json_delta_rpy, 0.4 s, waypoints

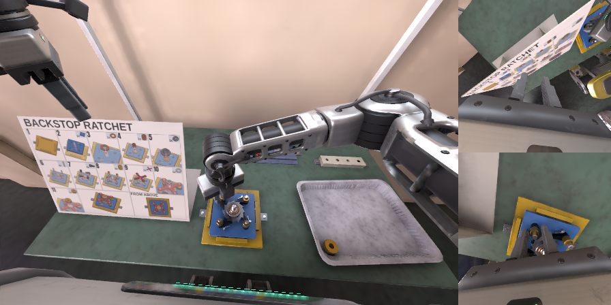R 311 38 58, 0 0 -100, 52 -86 0, 27. L 345 304 331, 0 0 -100, -73 -68 0, 30. Base. Head 4 50. Camera 117 5 499, 64 4 -77, 7 -100 0

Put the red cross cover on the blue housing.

{"right": {"position": {"x": 3.8, "y": -0.8, "z": 30.3}, "rotation": {"roll": 0.0, "pitch": 0.1, "yaw": -0.5}}, "left": {"position": {"x": 0.2, "y": -0.1, "z": 0.1}}, "head": {"pan": -0.2, "tilt": 0.0}}
